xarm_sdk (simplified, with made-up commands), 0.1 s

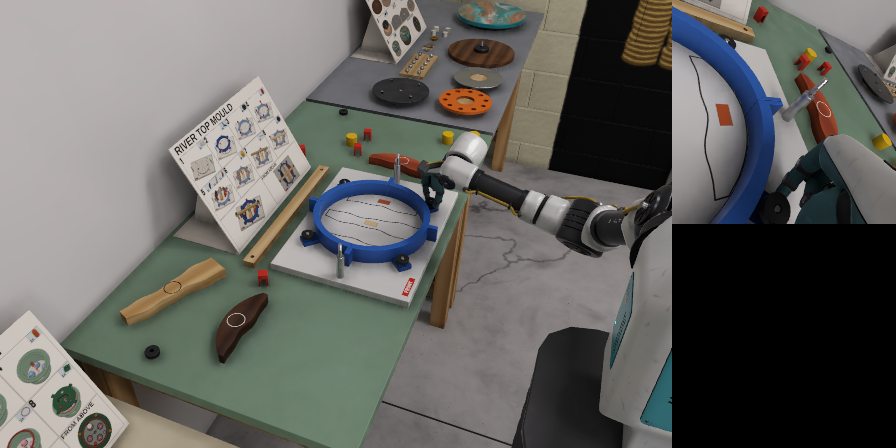R 479 -624 50, -1 0 -100, 71 -70 -1, 13, tips 15 27 125, 16 65 126, 7 45 69, -10 41 63, -21 40 56. Base. Camera 203 648 970, 31 -72 -61, -92 -39 -1
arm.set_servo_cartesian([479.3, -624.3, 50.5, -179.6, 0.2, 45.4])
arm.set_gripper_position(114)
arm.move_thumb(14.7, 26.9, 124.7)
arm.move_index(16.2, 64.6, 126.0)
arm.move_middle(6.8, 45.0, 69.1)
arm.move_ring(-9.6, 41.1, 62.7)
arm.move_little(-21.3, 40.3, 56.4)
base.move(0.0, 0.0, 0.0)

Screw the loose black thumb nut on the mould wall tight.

arm.set_servo_cartesian([479.4, -624.1, 50.6, -179.6, 0.2, 45.4])
arm.set_gripper_position(135)
arm.move_thumb(16.7, 23.9, 124.7)
arm.move_index(14.2, 67.6, 126.0)
arm.move_middle(6.8, 45.0, 69.2)
arm.move_ring(-9.6, 41.1, 62.9)
arm.move_little(-20.7, 40.4, 55.5)
base.move(0.1, 0.1, 0.0)
